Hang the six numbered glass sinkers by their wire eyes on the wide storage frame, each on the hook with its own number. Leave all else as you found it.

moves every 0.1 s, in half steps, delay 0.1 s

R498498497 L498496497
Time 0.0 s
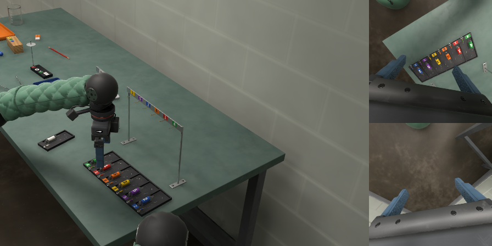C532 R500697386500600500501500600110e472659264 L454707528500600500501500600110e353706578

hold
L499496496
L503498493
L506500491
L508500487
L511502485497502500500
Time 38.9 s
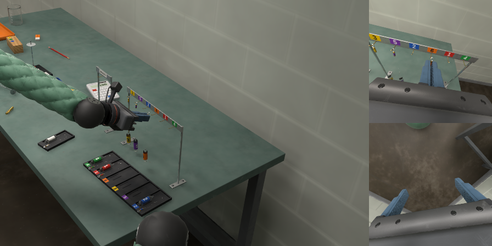C532 R500697386500600500501500600110e472659264 L484694563572538558563500422003e325638557

L497496500
hold
hold
L499498498
L501502502
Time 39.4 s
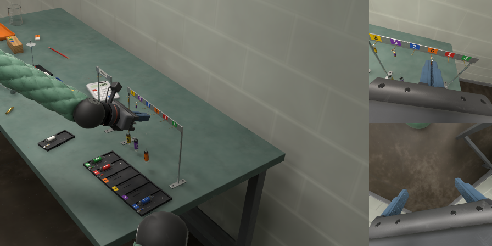C532 R500697386500600500501500600110e472659264 L484694563571538559563500423003e325638557

L504504505
L506506505
L506506505499502498500
L505506504
L504504502
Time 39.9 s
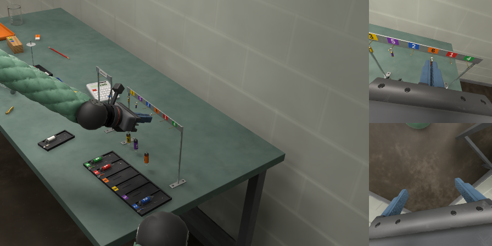C532 R500697386500600500501500600110e472659264 L485697565572538558563500422003e327639558

L504502502
L503500500
L500498500
hold
L499496498
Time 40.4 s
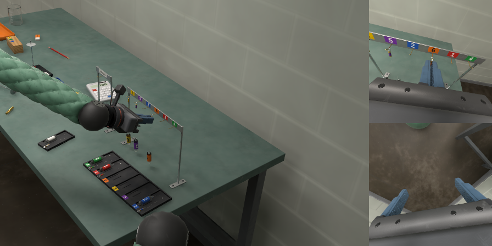C532 R500697386500600500501500600110e472659264 L487698565572538558563500422003e328641559

L499496498
hold
L499496498502500499510
L498496497500500500507
hold
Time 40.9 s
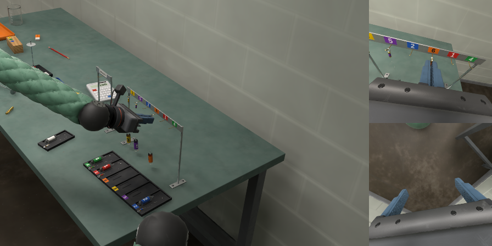C532 R500697386500600500501500600110e472659264 L487698565572537558563500422003e328641560

hold
L497496500
hold
hold
hold
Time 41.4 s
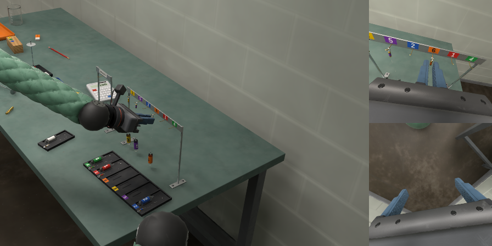C532 R500697386500600500501500600110e472659264 L487698566572538558563499422010e328641559

L494496495
L490496490500498503500
L482496486495492506500
L475496483491484511500
L466498480483470517500
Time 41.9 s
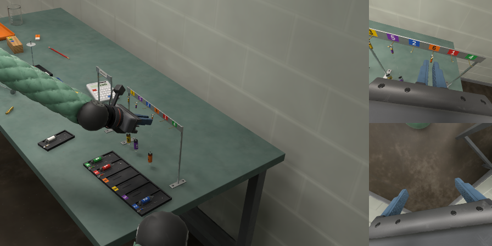C532 R500697386500600500501500600110e472659264 L484698564569541560566500425010e328639558

L459500481474454522500
L452504485465436523500e573474499
L447506489456422524500e584482503
L445510496450410519500e584492506
L443510499447404512500e569502510
